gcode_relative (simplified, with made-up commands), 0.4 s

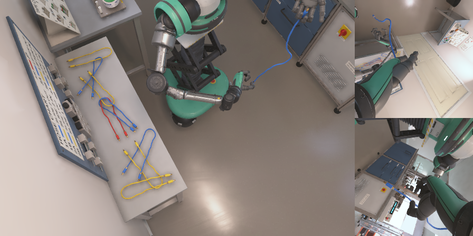R 455 -42 1004, 36 89 -29, -93 38 -1, 14, tips 17 26 107, 17 68 108, 6 43 74, -10 40 66, -22 39 60. L 514 44 1462, 47 -83 30, -15 26 95, 0, tips 64 -96 80, 23 -81 105, 5 -84 112, -13 -78 106, -32 -69 92. Base. Camera 751 -737 2209, -29 22 -93, 64 77 -2

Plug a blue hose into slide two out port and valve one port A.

T1 G91 G1 X0.0 Y0.0 Z0.0 A0.0 B0.0 C0.0 S14.3
T2 G91 G1 X-0.1 Y0.6 Z0.8
T2 M100 (middle) 0.2 0.6 -1.1
